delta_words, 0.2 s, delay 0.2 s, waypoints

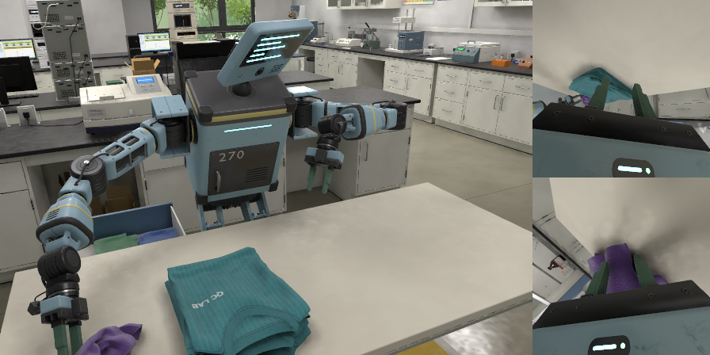R -443 683 700, 29 67 -68, 12 68 72, 44. L 144 525 1209, -27 82 -50, 88 1 -47, 40. Base. Camera 1516, -1 37 93, 100 3 0

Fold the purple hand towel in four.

R near 1 tipaway 0 close 8 L right 1 tipaway 0 B500500500
